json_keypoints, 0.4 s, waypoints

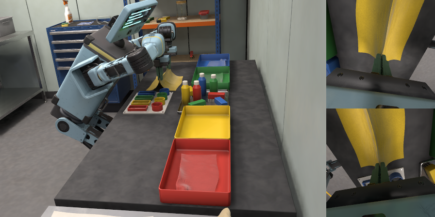R 404 -88 68, 1 0 -100, 100 -10 1, 3. L 423 113 69, 1 0 -100, -100 10 -1, 2. Base. Camera 710 -1767 618, -16 90 -39, 99 14 -8
{"right": {"points": [402.9, -87.7, 188.4, 392.9, -86.6, 68.2, 415.7, -88.8, 68.5]}, "left": {"points": [422.1, 112.8, 189.1, 411.8, 114.0, 69.0, 434.2, 111.8, 69.1]}, "base": [0.0, 0.0, 0.000]}

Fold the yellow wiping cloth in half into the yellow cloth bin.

{"right": {"points": [413.7, -87.8, 225.1, 402.2, -86.7, 105.0, 427.9, -89.1, 105.3]}, "left": {"points": [434.0, 112.5, 225.2, 424.9, 113.8, 105.1, 444.8, 111.8, 105.2]}, "base": [0.0, 0.1, 0.000]}
